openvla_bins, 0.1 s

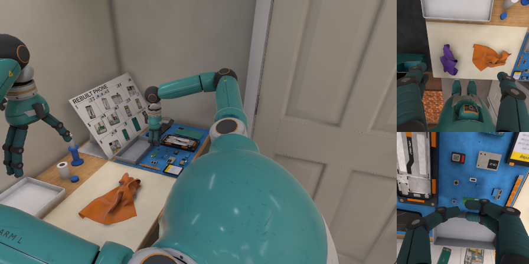R -187 52 1119, -1 87 49, -14 49 -86, 7, tips 0 -13 129, 12 11 130, -12 11 130. L -378 48 598, -2 86 51, 34 -47 81, 126, tips 0 75 145, 12 -74 147, -12 -74 147. Base. Camera 664, 2 -86 -50

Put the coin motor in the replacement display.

126 131 135 128 125 127 16 128 128 128 128 128 128 128 128 128 128 128 128 128 128 128 255 128 128 128 128 128 128 128 128 128 128 128 128
